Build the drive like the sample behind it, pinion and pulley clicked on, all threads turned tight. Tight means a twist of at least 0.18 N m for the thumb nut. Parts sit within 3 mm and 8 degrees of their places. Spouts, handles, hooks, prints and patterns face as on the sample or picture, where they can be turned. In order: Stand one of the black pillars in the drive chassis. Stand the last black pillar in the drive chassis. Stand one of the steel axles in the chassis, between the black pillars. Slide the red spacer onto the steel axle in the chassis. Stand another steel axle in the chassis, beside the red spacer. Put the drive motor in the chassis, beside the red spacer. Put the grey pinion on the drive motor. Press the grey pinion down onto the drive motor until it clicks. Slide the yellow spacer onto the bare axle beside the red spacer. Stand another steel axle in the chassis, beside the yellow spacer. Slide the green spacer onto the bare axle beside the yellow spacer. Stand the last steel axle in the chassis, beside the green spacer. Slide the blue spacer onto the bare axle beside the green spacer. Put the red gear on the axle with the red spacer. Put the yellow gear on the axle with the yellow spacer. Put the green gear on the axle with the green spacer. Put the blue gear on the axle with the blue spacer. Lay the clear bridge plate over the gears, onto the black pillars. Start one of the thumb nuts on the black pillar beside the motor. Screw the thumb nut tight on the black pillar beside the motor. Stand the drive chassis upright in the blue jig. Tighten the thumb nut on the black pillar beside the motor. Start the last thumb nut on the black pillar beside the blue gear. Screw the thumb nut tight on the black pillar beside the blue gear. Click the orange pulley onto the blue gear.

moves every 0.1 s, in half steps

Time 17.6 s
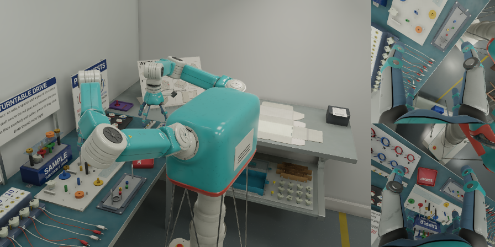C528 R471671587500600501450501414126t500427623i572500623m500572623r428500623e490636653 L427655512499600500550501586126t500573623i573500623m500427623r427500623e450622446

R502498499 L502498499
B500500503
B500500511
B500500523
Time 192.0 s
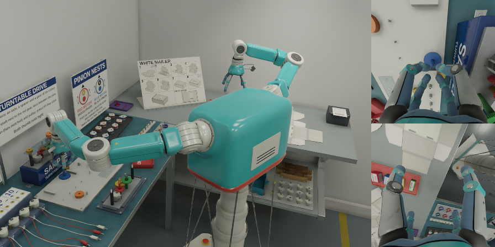C528 R571671689500600500429500430126t500427623i572500623m500572623r428500623e642634686 L378716558500600501411501455019t500516623i516500623m500484623r484500623e430668507

L501524494
L501528494
L501528497
L500528500500498500500t500496500i496500500m500504500r505500500
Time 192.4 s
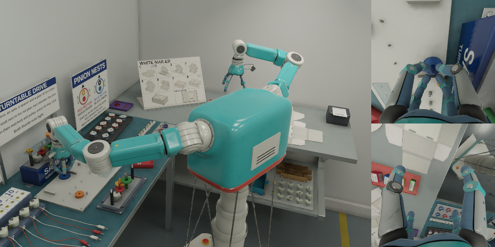C528 R571671689500600500429500430126t500427623i572500623m500572623r428500623e642634686 L378723557500600501411501455019t500516623i516500623m500484623r484500623e430671507

L502522499t500495500i495500500
L502512499t500495500i495500500m500505500r506500500
L502504499t500499499i498500499m500502499r503500499
Lt500495497i492500496m500508496r509500495
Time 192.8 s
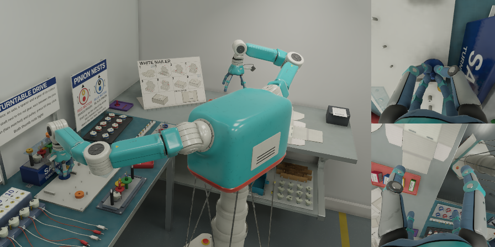C528 R571671689500600500429500430126t500427623i572500623m500572623r428500623e642634686 L378726557500600500411501454010t500512623i512500623m500488623r489500623e431673507

Lt500489494i484500491m500516491r517500490
Lt500484491i477500485m500523485r523500484
Lr522500485
Lm500521486
L500494500
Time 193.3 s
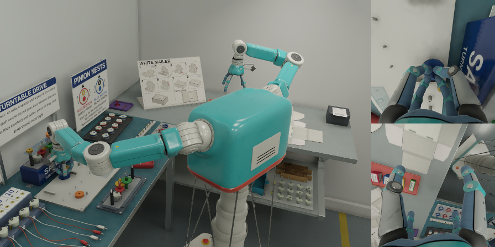C528 R571671689500600500429500430126t500427623i572500623m500572623r428500623e642634686 L378726557501600500411501454005t500509622i510500622m500491622r491500622e431673507

L500486500
L506474498
L532462497500498500500
L561458494500496500500
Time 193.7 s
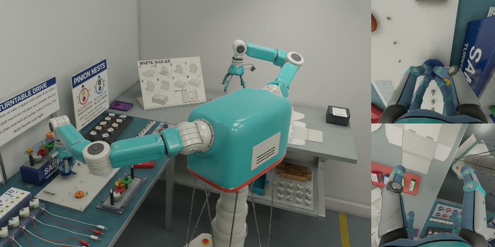C528 R571671689500600500429500430126t500427623i572500623m500572623r428500623e642634686 L382720557500600500412500453005t500509622i510500622m500491622r491500622e431671504

L585462493500496500500
L598468494500494500500
L603470495500494500500
L603470495502492499500
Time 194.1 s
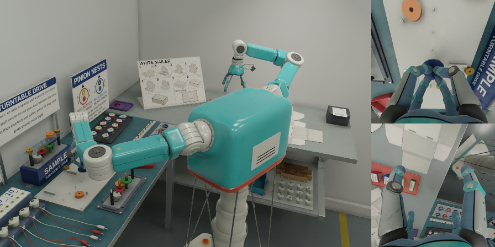C528 R571671689500600500429500430126t500427623i572500623m500572623r428500623e642634686 L403713556499600500414499450005t500509622i510500622m500491622r491500622e434666491

L602470493502492499500
L602472493501492497500
L602470493501494497500
L600470494500494500500
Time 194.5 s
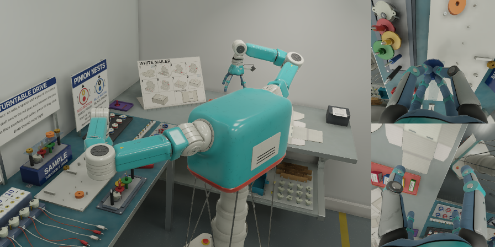C528 R571671689500600500429500430126t500427623i572500623m500572623r428500623e642634686 L424708554499600501416500445005t500509622i510500622m500491622r491500622e438660483

L599472495500494500500
L594474496501494497500
L580478493501496497500
L563484496499496498500
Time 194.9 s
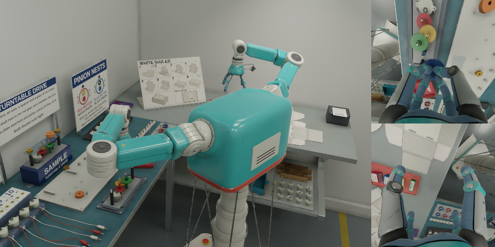C528 R571671689500600500429500430126t500427623i572500623m500572623r428500623e642634686 L443703553499600500419500442005t500509622i510500622m500491622r491500622e439655480

L539494497
L520502498
L509504499
L504500499
